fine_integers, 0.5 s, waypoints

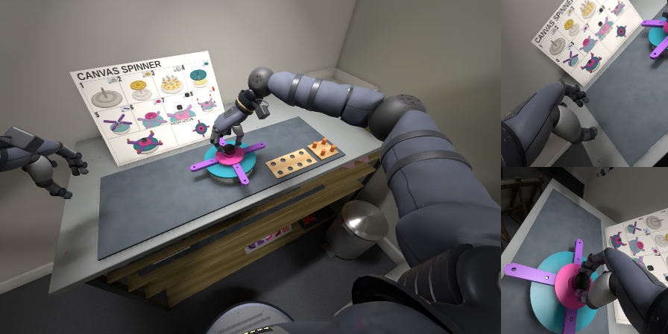R 582 -107 950, -1 -1 -100, 16 99 -1, 29, tips 12 25 124, 24 69 125, 6 69 125, -10 40 61, -21 40 55. L 489 260 1035, 0 0 -100, -99 12 0, 49, tips 15 -15 125, 24 -79 125, 7 -79 126, -10 -41 66, -21 -39 59. Base. Camera 125 -26 1356, 64 -22 -74, -32 -95 0
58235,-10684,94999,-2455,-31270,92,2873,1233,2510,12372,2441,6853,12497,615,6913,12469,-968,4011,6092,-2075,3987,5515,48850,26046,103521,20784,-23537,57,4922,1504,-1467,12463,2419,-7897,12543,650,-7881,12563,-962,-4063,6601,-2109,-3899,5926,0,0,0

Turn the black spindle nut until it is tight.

58358,-10666,95124,-6608,-30715,-9,1188,2124,5003,11655,2247,5642,12211,591,5799,12082,-1010,4138,5685,-2120,4093,5156,48897,26051,103501,20782,-23532,52,4942,1517,-1499,12468,2415,-7836,12546,647,-7885,12559,-966,-4064,6562,-2147,-3964,5851,-49,0,2
